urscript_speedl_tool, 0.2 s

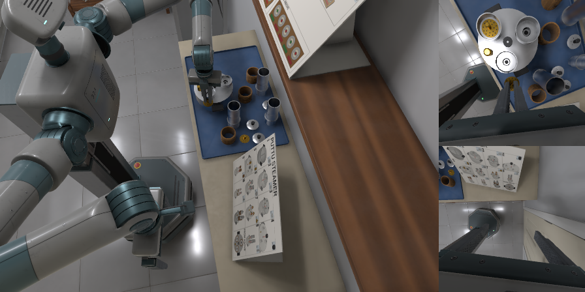R -163 735 141, 0 100 0, 1 0 -100, 128. L -88 1048 787, 0 100 -1, 99 0 -12, 11. Base. Camera 1209, -3 88 47, 100 4 0

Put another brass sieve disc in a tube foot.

speedl(in_tool([0.000, 0.000, 0.000, 0.00, 0.00, 0.00]), a=5) # right
rq_move(0) # right
speedl(in_tool([0.133, -0.015, -0.049, 0.00, 0.00, 0.00]), a=5) # left
rq_move(255) # left
set_base([0.000, 0.000, 0.00])
